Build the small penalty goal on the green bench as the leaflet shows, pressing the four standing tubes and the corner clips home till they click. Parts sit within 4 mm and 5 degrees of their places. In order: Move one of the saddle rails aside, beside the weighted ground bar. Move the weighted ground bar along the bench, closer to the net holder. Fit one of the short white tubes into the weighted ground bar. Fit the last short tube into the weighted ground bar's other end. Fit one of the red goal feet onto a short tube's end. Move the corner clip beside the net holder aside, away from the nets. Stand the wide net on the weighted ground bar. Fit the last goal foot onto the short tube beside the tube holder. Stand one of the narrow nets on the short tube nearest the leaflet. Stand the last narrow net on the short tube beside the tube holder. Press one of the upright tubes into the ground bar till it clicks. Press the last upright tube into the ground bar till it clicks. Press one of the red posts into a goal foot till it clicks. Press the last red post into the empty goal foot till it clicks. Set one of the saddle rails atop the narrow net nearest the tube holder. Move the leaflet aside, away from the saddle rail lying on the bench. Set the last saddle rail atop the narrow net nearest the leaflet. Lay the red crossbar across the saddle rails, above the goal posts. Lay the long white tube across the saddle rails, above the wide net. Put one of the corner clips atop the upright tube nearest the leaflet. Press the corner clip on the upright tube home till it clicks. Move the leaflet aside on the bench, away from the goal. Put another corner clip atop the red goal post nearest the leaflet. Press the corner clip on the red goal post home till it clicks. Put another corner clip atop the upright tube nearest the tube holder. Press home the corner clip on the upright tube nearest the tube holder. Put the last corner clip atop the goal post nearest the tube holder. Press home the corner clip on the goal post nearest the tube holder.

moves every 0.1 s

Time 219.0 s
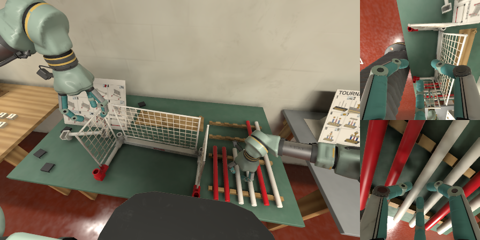C546 R572670327500600500599500486037t500472646i522513645m478513645e620581285 L433579335500600500472500596055t500536647i531482647m469482647e377542298 E508546

Rt500497501m495503502
hold
hold
Rt500504500i496498500m504498500
hold
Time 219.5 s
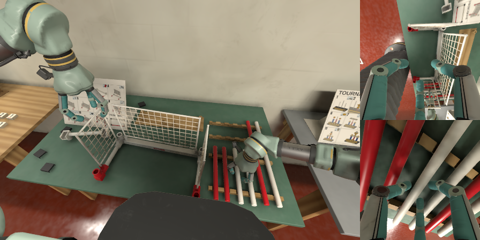C546 R572671327500600500599500486040t500472646i524514647m476514647e620582285 L433579335500600500472500596055t500536647i531482647m469482647e377542298 E508546

Rt500504500i496497500m504497500
Rt500505500i496497500m504497500
Ri496497500m504497500
Rt500504500i495498500m504498500
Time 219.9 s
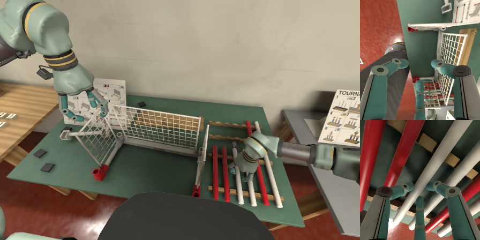C546 R572671327500600500599500486030t500476647i520511647m480511647e620582285 L433579335500600500472500596055t500536647i531482647m469482647e377542298 E508546

Rt500499500i495498500m505498500
Rt500499500i495497500m501500500
Ri495496500m499500500
Rt500501499i499499499m501499499
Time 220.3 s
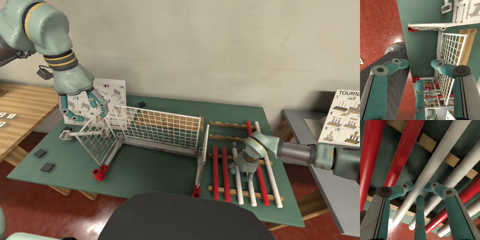C546 R572671327500600500599500486027t500475647i515509648m482511647e620582285 L433579335500600500472500596055t500536647i531482647m469482647e377542298 E508546

Rt500510496i490494494m511493494
Rt500518492i481488487m521488488
Rt500523489i475484482m525485483
Ri481485486m518486488
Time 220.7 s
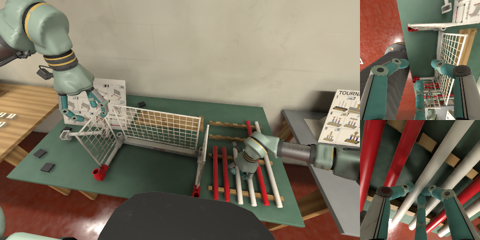C546 R572671327500600500599500486012t500477646i506508643m494507642e620582285 L433579335500600500472500596055t500536647i531482647m469482647e377542298 E508546

Rt500521490i484486487m515488489
hold
hold
R500487499 Lt500494500i495503500m505502500
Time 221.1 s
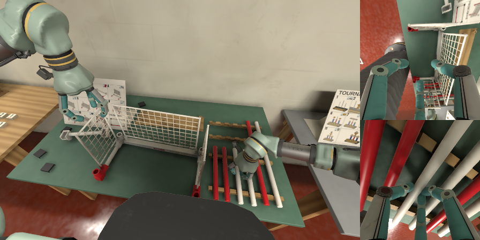C546 R572671327500600500599500486012t500477646i506508642m494507642e620582285 L433579335500600500472500596055t500535647i531482647m469482647e377542298 E508546

R498472499500499501500
R491453500501494504500 Lt500494500i495503500m504502500
R483440499501489507500 Lt500498499i498501499
R475432499501484510500 Lt500493497i492505497m508505497
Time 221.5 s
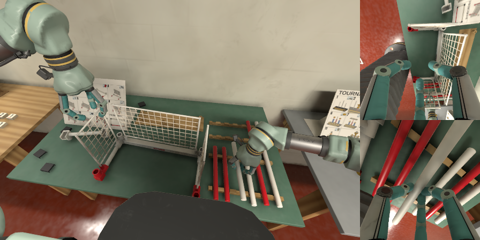C546 R569657327496600501600504492012t500477646i506508642m494508642e622574284 L433579335500600500472500596044t500529647i526485647m474484647e377542298 E508546

R473428499500482511500 Lt500499500i498501500m502502500
R471427499500481511500 Lt500496500i495503499m505503499
R471427499501481511500 Lt500492498i490506497m509505497
R471428499501481512500 Lt500502501i502499501m499499501
